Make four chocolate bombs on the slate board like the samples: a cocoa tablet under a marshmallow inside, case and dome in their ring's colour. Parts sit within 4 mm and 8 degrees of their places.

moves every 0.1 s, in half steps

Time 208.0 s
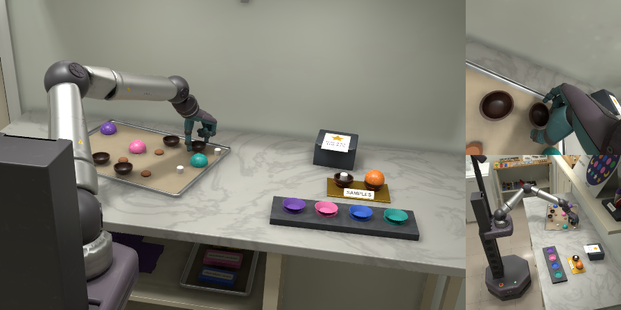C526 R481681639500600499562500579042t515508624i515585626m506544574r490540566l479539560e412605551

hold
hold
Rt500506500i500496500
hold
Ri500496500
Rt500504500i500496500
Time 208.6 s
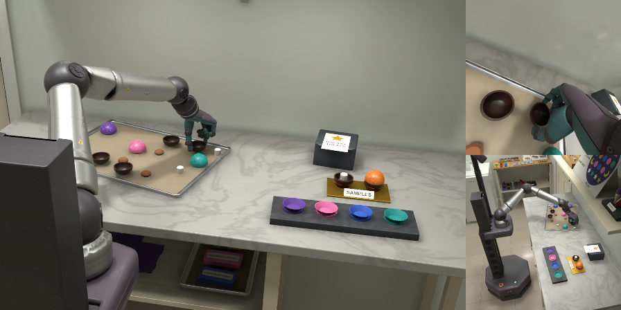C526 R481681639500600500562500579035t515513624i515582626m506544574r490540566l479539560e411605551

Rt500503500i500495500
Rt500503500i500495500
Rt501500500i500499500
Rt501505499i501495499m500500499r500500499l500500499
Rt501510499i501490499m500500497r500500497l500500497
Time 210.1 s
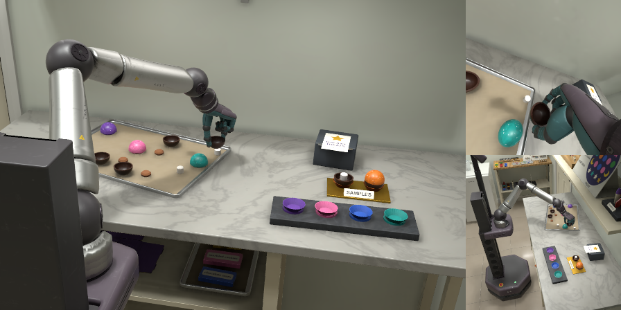C526 R497668618500600500563500577030t515516624i515577625m506544565r491541557l479540552e417590542

R584480388500504500500m500501498r499501499l500501499
R584480388500504500500
R584482388498504501500e549460462
R585484389498504501500r500502499l500501499e549466463
R585488389500506500500e552472465
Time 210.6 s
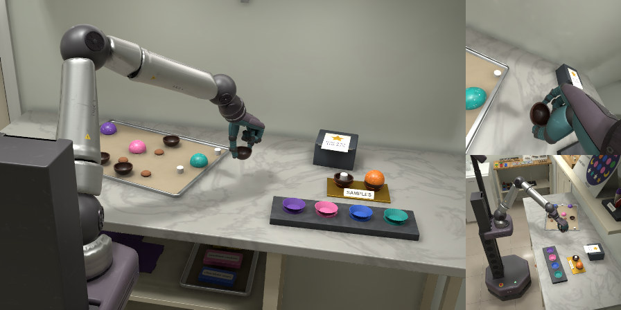C526 R516664594500600500566500575030t515516624i515577625m506545563r490542556l478541551e428579532

R584492388e556474464
R584494388500504500500
R584498388498504501500
R584504388500504500500
R584510388500506500500
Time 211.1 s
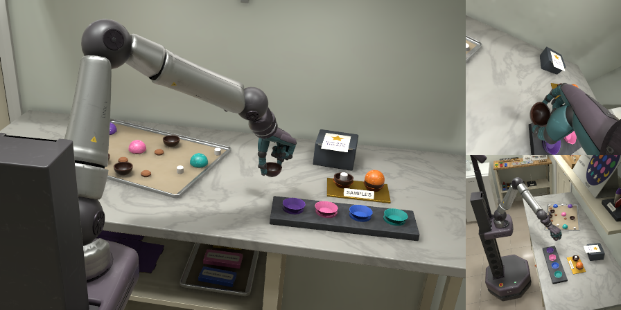C526 R535664569500600500568500573030t515516624i515577625m506545563r490543556l478542551e441574524

R578516394
R569524407500504500500
R552534431e552512498
R532538456500502500500e539516504
R514528479e523512505
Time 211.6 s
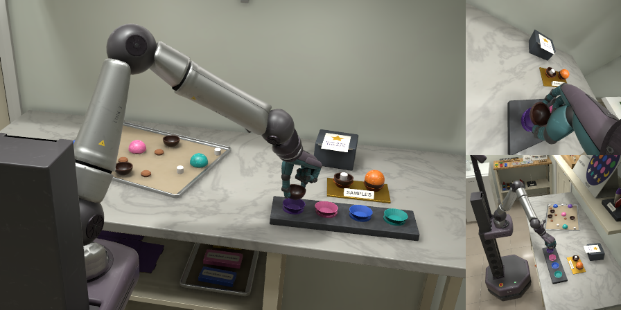C526 R547671553500600500570500571030t515516624i515577625m506545563r490543556l478542551e454575521

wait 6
R497498499
hold
hold
R495504497
R491510499
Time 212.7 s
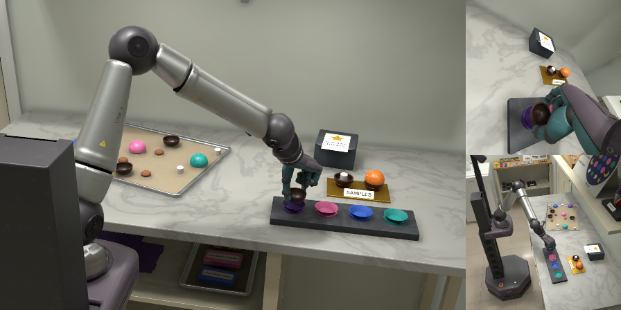C526 R547672553500600500570500571030t515516624i515577625m506545563r490543556l478542551e455576521

R493516498
R495520497
R499520498
R499516498
R499508498
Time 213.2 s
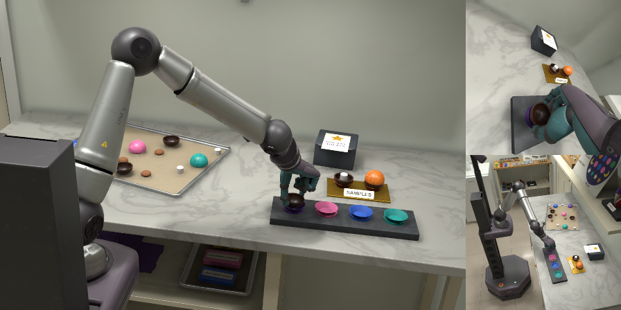C526 R547676553500600500570500571030t515516624i515577625m506545563r490543556l478542551e456577522

hold
hold
hold
Rt500507499i500493499
R499496498t500501500i500499500
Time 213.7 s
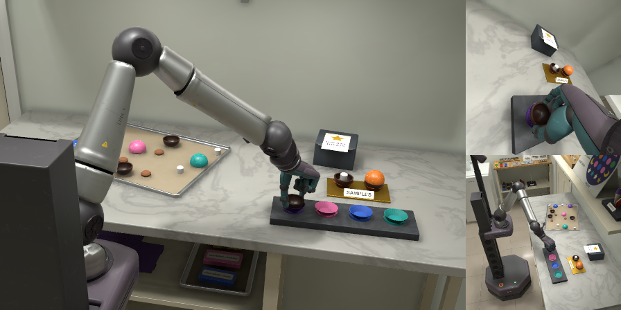C526 R546677553500600500570500571031t515515624i515577625m506545563r490543556l478542551e456577522

R499494498t500498500i500502500
R499490498t500496500i500504500
R497482499t500493500i500508500m500499502r500499502l500499501
R494472500t500493500m500499506r500498504l500498504
R473464508t500496500m500498507r500499503l500499503
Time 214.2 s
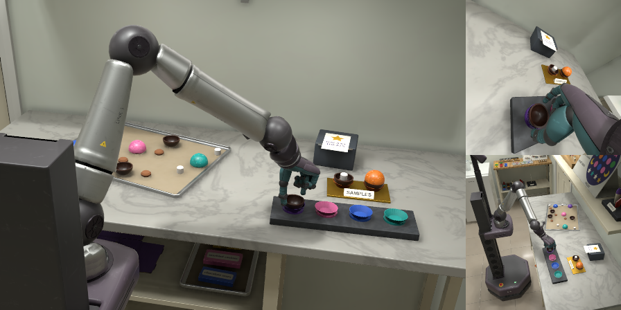C526 R546673553500600500570500571042t515508624i515585625m506544567r490541558l478540553e455576521

R447462519500496500500i500501500m500499507r500499506l501499505
R416468533500494500500m500500505e431470480
R393476540500492500500m500501504r500500504l500500503e422468472
R380484546500490500500r500500502l500500502e421468468
R377488547500490500500r500500502l500500502e425470463
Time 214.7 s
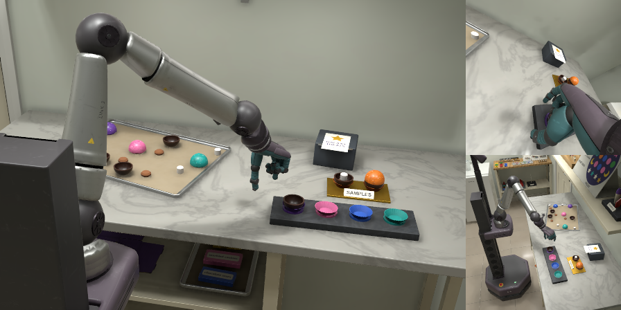C526 R526668561500600500566500575043t515507624i515586625m506544574r490541564l478540558e441569516

R378492547500490500500e429476462
R378496547500490500500e434482462
R378498547500490500500r500499501e437486465
R377500547501490502500l501499501e438490469
R378502547501490502500
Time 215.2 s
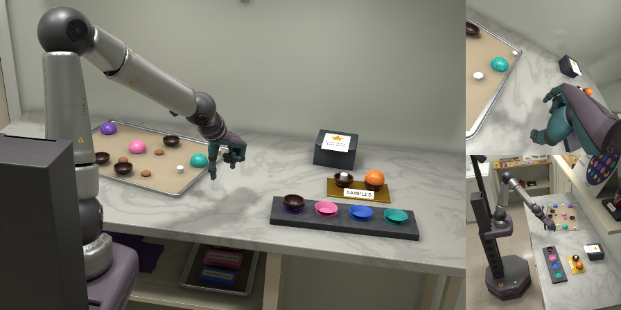C526 R501667571500600500561500579043t515507624i515586625m506544574r490540566l478539559e426565508

R378504547501492502500
R378506547500492500500
R378506547500490500500
R378508547500490500500
R378508547500490500500e425518501
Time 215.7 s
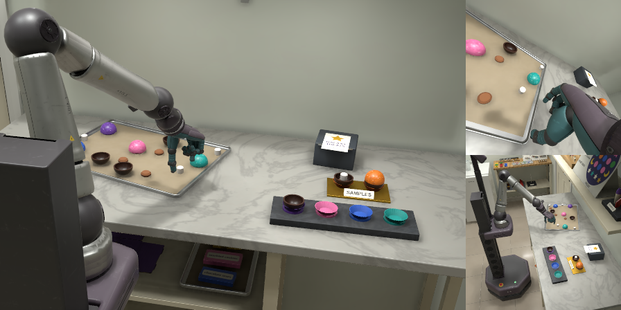C526 R472669583500600500555500583043t515507624i515586625m506544574r490540566l479539560e412566504

R378510547500490500500e420524504
R379510549500490500500e420528504
R378514547501490502500e422532504
R380516546501490502500
R386518544501492502500
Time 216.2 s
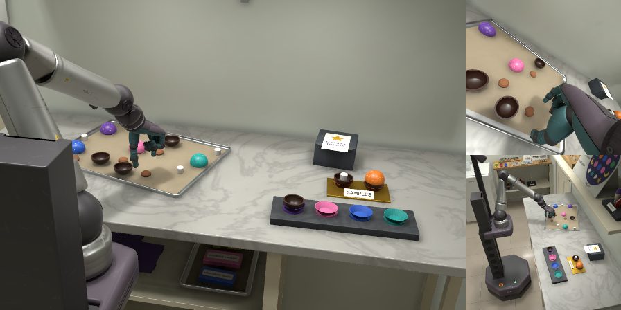C526 R444672593500600500549500587043t515507624i515586625m506544574r490540566l479539560e394572505

R399520540500492500500
R423526528
R449528518
R475520508501498502500
hold
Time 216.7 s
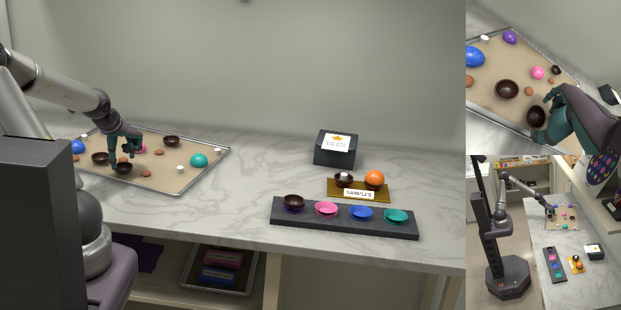C526 R431677599500600500546500589043t515507624i515586625m506544574r490540566l479539560e384579507

R499502498
hold
hold
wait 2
R506498498
hold
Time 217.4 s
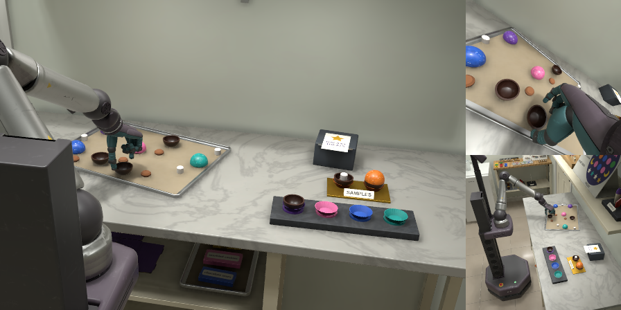C526 R431677599500600500546500589043t515507624i515586625m506544574r490540566l479539560e385579507

hold
hold
hold
R501510496
R501520496
R501522496
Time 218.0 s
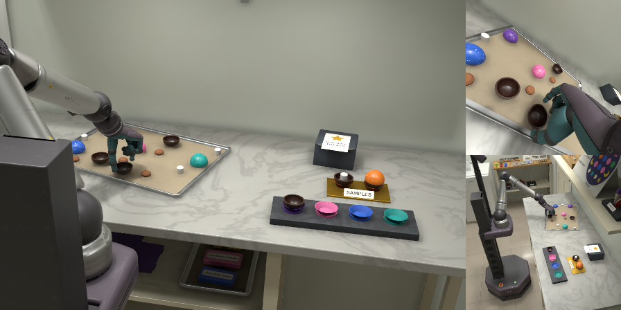C526 R431679599500600500546500589043t515507624i515586625m506544574r490540566l479539560e385579508

R501518497
hold
hold
hold
Rt500506500i500495500
hold
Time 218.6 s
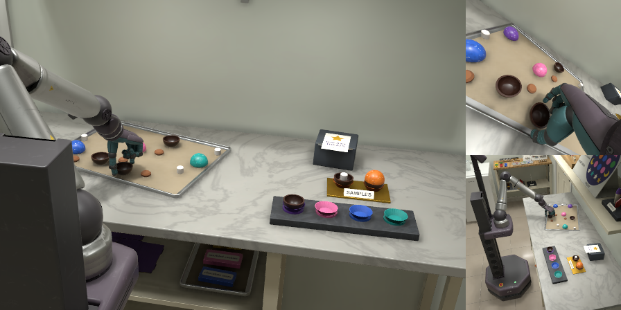C526 R431681599500600500546500589041t515508624i515585625m506544574r490540566l479539560e386579510

Ri500495500
Rt500504500i500495500
Rt500504500i500495500
Ri500495500
hold
Rt501508500i501492499m500500497r500500498l500501498
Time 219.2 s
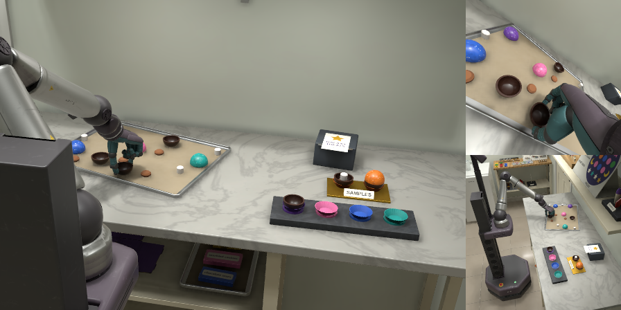C526 R431681599500600500546500589033t515514624i515578626m506544574r490540566l479539560e386579509

R501496497t501512499i501489498r500500497l501500497
R505478496m500500497
R513458494t501514498i501487498m500500497r500500497l501500497
R545452484502502499500m500500497r500500497
R581460470m500500497r500500497l500500498e548466487
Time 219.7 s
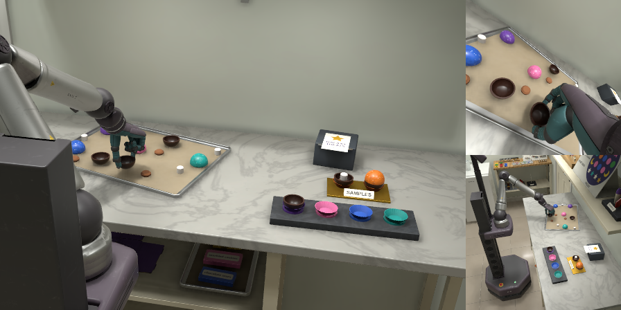C526 R435675597500600500546500589031t515515624i515577625m506544569r490540561l479539555e387577507

R613472458500504500500m500500497r500500497l500500498
R624478455500506500500
R627482451500506500500m500500497r500501497l500501498
R629484451500506500500
R629484451500506500500m500500497l500501498
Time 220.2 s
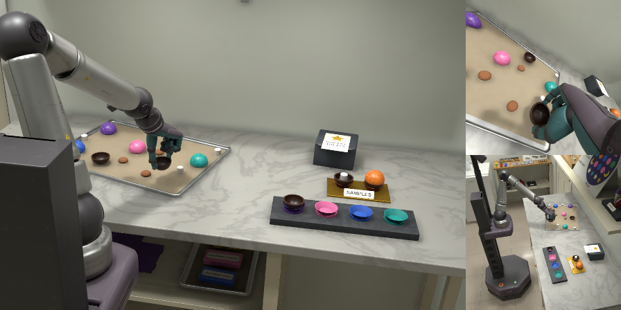C526 R459671589500600500549500587031t515515624i515577625m506544565r491540558l479540553e406568506

R629486451500508500500m500501498r499501499
R629486451500508500500e570488503
R629486451500508500500
R628486453499506498500r500501499l500501499
R628488453499506498500
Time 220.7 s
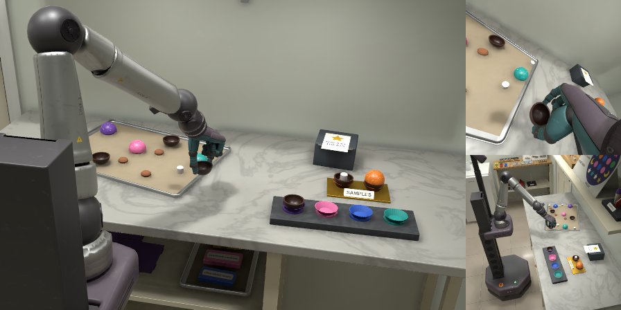C526 R490668578500600500554500584031t515515624i515577625m506545563r490542557l478541551e422565506

R629490451500506500500
R629490451500508500500t500513499r500502499e560510529
R629492451502508499500e560516536
R627492451502508499500
R629496451500506500500
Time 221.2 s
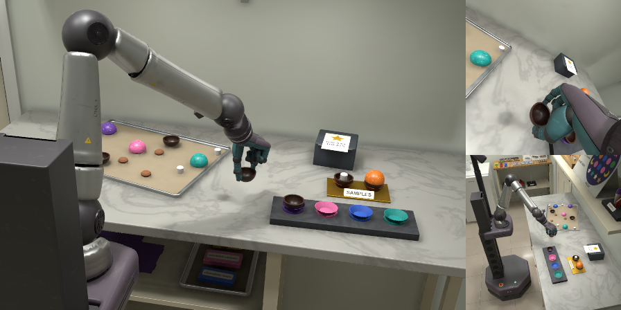C526 R516666569500600500558500581031t514515625i515577625m506545563r490543556l478541551e436567513

R629496451500506500500
R629498451500506500500
R627500451502508499500e582538533
R627502451502508499500e586542532
R625506452499508498500e588546527
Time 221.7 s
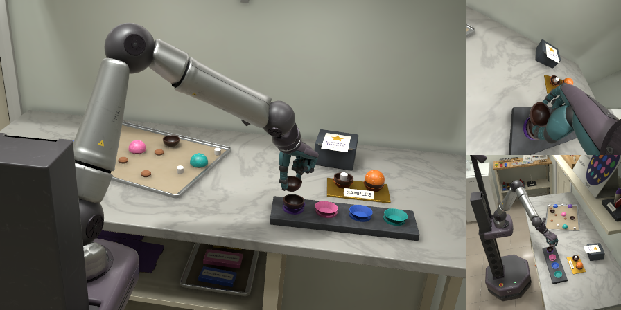C526 R548666558500600500563500578031t514515625i515577625m506545563r490543556l478541551e453575521

R620510454499506498500e590548518
R608516457e585550511
R580524468502504499500
R552528477
R524520488
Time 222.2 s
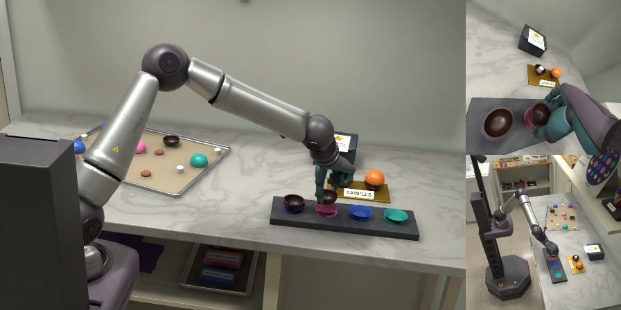C526 R567671550500600500565500576031t514515625i515577625m506545563r490543556l478541551e470585523

hold
hold
hold
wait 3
R496498499
hold
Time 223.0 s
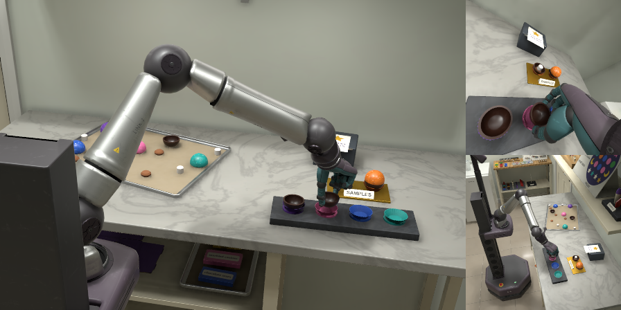C526 R567672550500600500565500576031t514515625i515577625m506545563r490543556l478541551e472585523

R496498499
hold
hold
R497508499
R497520499
R499526498
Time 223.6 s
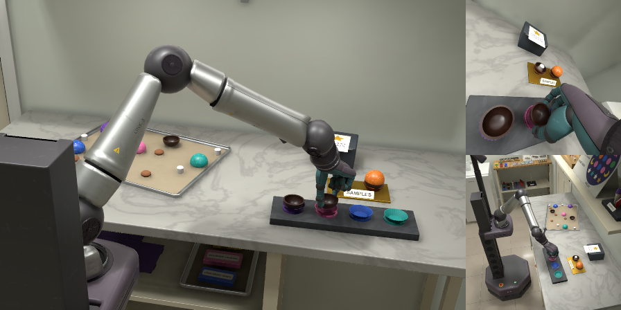C526 R567674550500600500565500576031t514515625i515577625m506545563r490543556l478541551e472586523

R499522496
R499512496
hold
R497500499
hold
Rt502513498
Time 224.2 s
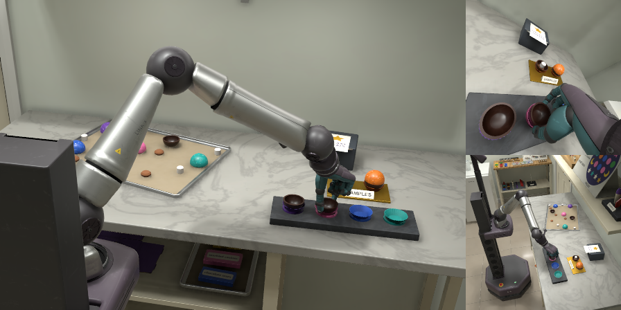C526 R567676550500600500565500576031t514515625i515577625m506545563r490543556l478541551e473586523

Rt501510498i501491499
R499498498t500503500i500497500
R499496498t500499500i500501500
R499494498t500497500i500503500
R497490499t500495500i500505500
